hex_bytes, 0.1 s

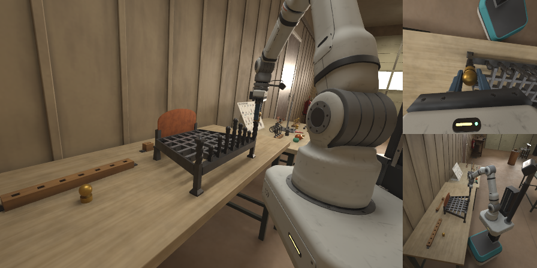R 267 130 861, 0 100 0, -43 0 -90, 31. Base. Camera 329, 2 26 97, 100 -7 0

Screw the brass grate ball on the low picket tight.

800800800801802AB2FE7800800800
